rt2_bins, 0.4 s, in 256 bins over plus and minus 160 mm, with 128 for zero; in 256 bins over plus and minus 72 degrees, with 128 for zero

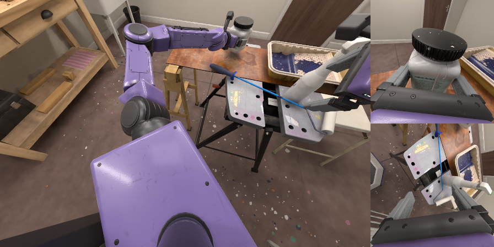R 477 82 1015, 39 31 -87, 76 43 50, 94. L 679 555 853, 92 23 -31, 24 -97 1, 93. Camera 83 57 1237, 22 40 -89, 87 -49 0

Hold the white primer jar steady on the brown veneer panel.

0 128 128 128 128 128 128 0 132 137 108 128 128 132 28
